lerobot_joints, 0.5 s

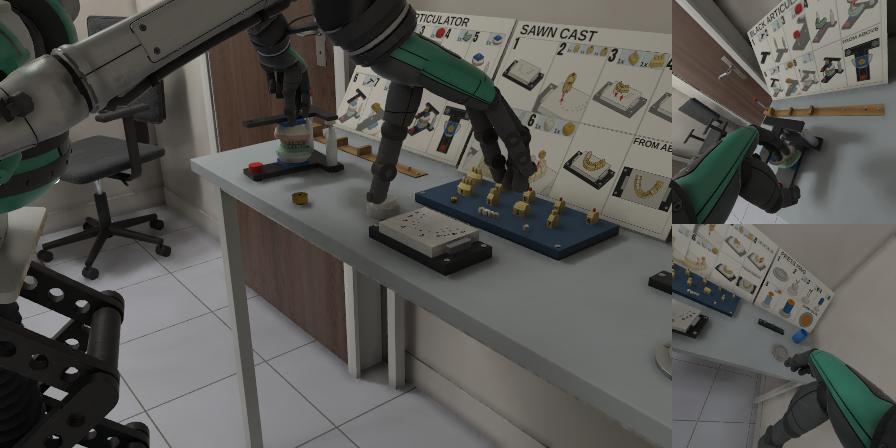R joints 83 87 -53 113 -99 75 -154, 496 -385 227, 1 0 -100, 100 0 1, 96, tips 15 -12 123, 21 106 124, 4 106 125, -13 107 122, -28 104 102. L joints -34 134 40 116 80 -86 124, 494 282 134, 1 1 -100, -43 -90 -1, 44, tips 15 -18 125, 24 -77 126, 6 -76 125, -10 -40 66, -21 -39 60. Torso joints 209. Base. Camera 276 -902 428, 21 89 -39, 97 -25 -5
{"right_j1.pos": 83.3, "right_j2.pos": 86.8, "right_j3.pos": -53.4, "right_j4.pos": 112.6, "right_j5.pos": -99.5, "right_j6.pos": 75.4, "right_j7.pos": -153.8, "right_grip.pos": 100, "right_thumb_x.pos": 15.0, "right_thumb_y.pos": -12.0, "right_thumb_z.pos": 123.1, "right_index_x.pos": 21.1, "right_index_y.pos": 105.7, "right_index_z.pos": 124.2, "right_middle_x.pos": 4.0, "right_middle_y.pos": 106.3, "right_middle_z.pos": 125.3, "right_ring_x.pos": -12.5, "right_ring_y.pos": 106.7, "right_ring_z.pos": 121.6, "right_little_x.pos": -28.1, "right_little_y.pos": 104.4, "right_little_z.pos": 102.2, "left_j1.pos": -34.0, "left_j2.pos": 134.1, "left_j3.pos": 40.4, "left_j4.pos": 116.5, "left_j5.pos": 80.3, "left_j6.pos": -86.2, "left_j7.pos": 124.3, "left_grip.pos": 46, "left_thumb_x.pos": 14.9, "left_thumb_y.pos": -17.5, "left_thumb_z.pos": 124.8, "left_index_x.pos": 23.9, "left_index_y.pos": -77.0, "left_index_z.pos": 126.0, "left_middle_x.pos": 6.1, "left_middle_y.pos": -76.2, "left_middle_z.pos": 125.4, "left_ring_x.pos": -9.7, "left_ring_y.pos": -39.9, "left_ring_z.pos": 66.4, "left_little_x.pos": -21.0, "left_little_y.pos": -38.8, "left_little_z.pos": 59.8, "t1.pos": 209.3, "forward.pos": 0.0, "left.pos": 0.0, "turn_left.pos": 0.0}

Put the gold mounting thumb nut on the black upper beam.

{"right_j1.pos": 83.4, "right_j2.pos": 86.8, "right_j3.pos": -53.3, "right_j4.pos": 112.6, "right_j5.pos": -99.5, "right_j6.pos": 75.5, "right_j7.pos": -153.8, "right_grip.pos": 100, "right_thumb_x.pos": 14.9, "right_thumb_y.pos": -12.0, "right_thumb_z.pos": 123.1, "right_index_x.pos": 21.1, "right_index_y.pos": 105.6, "right_index_z.pos": 124.3, "right_middle_x.pos": 3.9, "right_middle_y.pos": 106.3, "right_middle_z.pos": 125.3, "right_ring_x.pos": -12.6, "right_ring_y.pos": 106.7, "right_ring_z.pos": 121.6, "right_little_x.pos": -28.2, "right_little_y.pos": 104.3, "right_little_z.pos": 102.2, "left_j1.pos": -41.3, "left_j2.pos": 135.0, "left_j3.pos": 38.7, "left_j4.pos": 128.4, "left_j5.pos": 59.3, "left_j6.pos": -65.6, "left_j7.pos": 112.7, "left_grip.pos": 46, "left_thumb_x.pos": 14.9, "left_thumb_y.pos": -17.7, "left_thumb_z.pos": 124.8, "left_index_x.pos": 23.9, "left_index_y.pos": -77.2, "left_index_z.pos": 125.9, "left_middle_x.pos": 6.0, "left_middle_y.pos": -75.7, "left_middle_z.pos": 125.3, "left_ring_x.pos": -9.7, "left_ring_y.pos": -39.8, "left_ring_z.pos": 66.3, "left_little_x.pos": -20.7, "left_little_y.pos": -38.7, "left_little_z.pos": 59.8, "t1.pos": 209.1, "forward.pos": -0.1, "left.pos": -0.1, "turn_left.pos": 0.0}
